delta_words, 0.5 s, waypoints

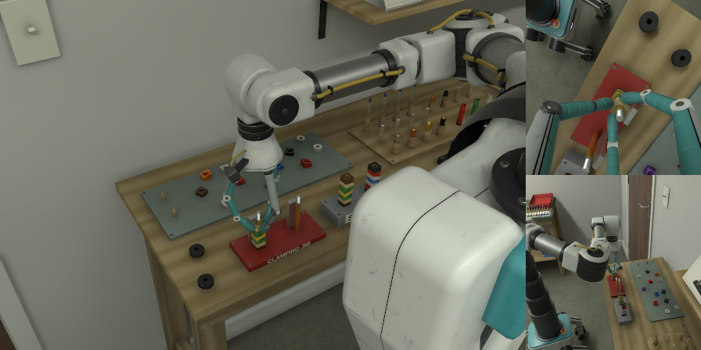R -9 679 711, 3 100 -4, -52 5 85, 15, tips 0 -6 199, 17 8 200, -15 8 200. Camera 748, -1 62 79, 100 1 0

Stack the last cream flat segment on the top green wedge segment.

R right 1 up 2 near 2 open 4t500497500i501501500m499501500
